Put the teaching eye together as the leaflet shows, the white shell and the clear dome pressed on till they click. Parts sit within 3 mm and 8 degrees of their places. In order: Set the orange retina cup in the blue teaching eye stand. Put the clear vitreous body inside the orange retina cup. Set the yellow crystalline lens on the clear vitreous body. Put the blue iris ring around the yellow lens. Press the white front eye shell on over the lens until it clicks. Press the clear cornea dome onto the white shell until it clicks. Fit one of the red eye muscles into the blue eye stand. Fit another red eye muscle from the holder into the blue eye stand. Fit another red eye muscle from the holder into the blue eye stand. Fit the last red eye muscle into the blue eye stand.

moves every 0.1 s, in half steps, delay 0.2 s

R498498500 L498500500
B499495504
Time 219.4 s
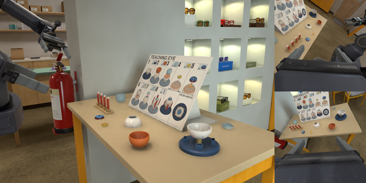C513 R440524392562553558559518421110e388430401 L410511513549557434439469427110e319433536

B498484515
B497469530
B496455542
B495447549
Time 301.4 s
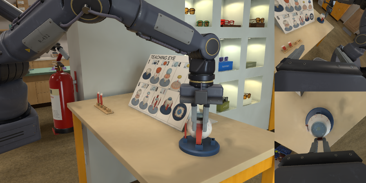C513 R546564400499600499597500474016e479476372 L416511498564557449459469414110e322433496

hold
hold
R496500499
R496502499
R496504501
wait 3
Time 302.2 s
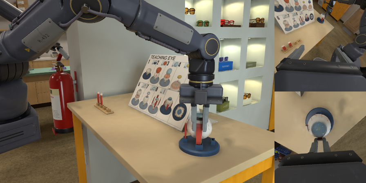C513 R546564400500600499597500474016e479476372 L416511498564557449459469414110e322433496

R496504499
hold
R496504503
hold
R498504500
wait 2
R500504498
R497504496
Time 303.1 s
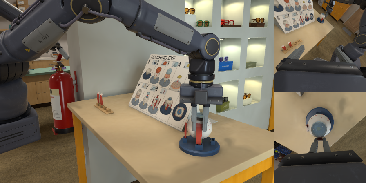C513 R546564400499600499597500474016e480476372 L416511498564557449459469414110e322433496

R495504497
R495504497500500498500
R493504497
R494504499
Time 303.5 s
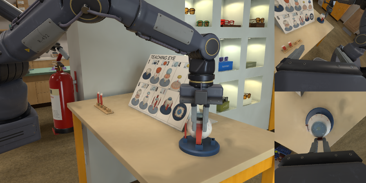C513 R546564399500600500597500475016e479476371 L416511498565557449459469414110e322433496

hold
R494504501
hold
R496506503
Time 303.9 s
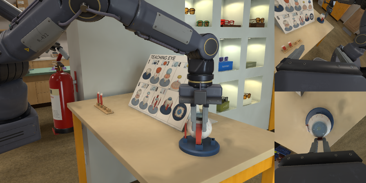C513 R546564400501600500597499474016e479475371 L416511498564557449459469414110e322433496

R499504504
hold
R501504504
R503504504
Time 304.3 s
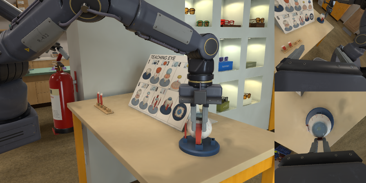C513 R546564400500600499597500474016e479476372 L416511498564557449459469414110e322433496

R505504505
R505504503
R507504503
hold
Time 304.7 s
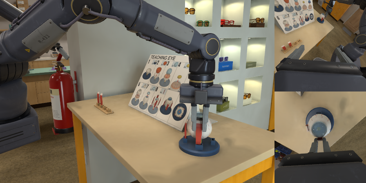C513 R546564400499600499597501474016e480476372 L415511498565557449459469414110e322433496

R502502502
R498498502
R496498501
R496500501500498500500
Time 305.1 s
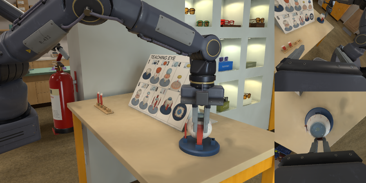C513 R547564400499600499597500474016e480477372 L416511498564557449459469414110e322433496

R498502500
R498502500
R498502500
R498504498
